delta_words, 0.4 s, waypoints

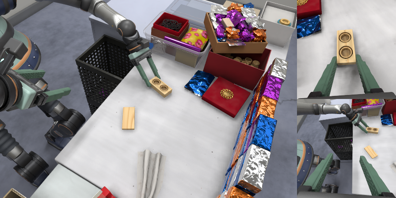R -215 407 362, 20 66 73, 84 27 -47, 66. L 43 685 633, 47 73 -49, -72 0 -69, 44. Camera 1440, 3 79 62, 100 -4 0

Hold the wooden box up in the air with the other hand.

R right 3 down 8 near 5 tipaway 2 cw 1 tipright 2 L left 1 up 17 close 10
